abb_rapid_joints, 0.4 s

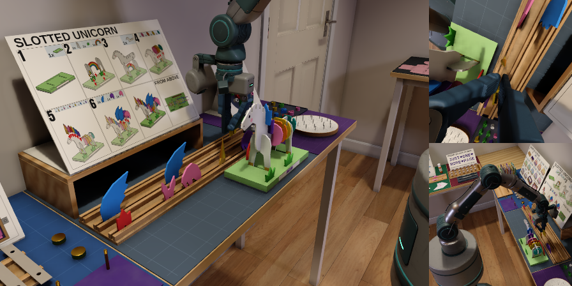R joints 14 44 95 0 40 80, 605 -139 113, 1 0 -100, 100 -7 1, 3. Torso joints 209. Base. Camera 245 666 471, 40 -82 -41, -90 -45 0
MoveAbsJ [13.6,43.6,95.2,-0.2,40.5,80.4], vmax, fine, tool0;
g_MoveTo 2.8;
Set_torso [208.6];
Set_base [0.0,0.0,0.0];

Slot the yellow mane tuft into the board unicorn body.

MoveAbsJ [14.0,30.7,101.5,0.1,47.2,53.2], vmax, fine, tool0;
g_MoveTo 0.0;
Set_base [0.1,0.0,0.0];
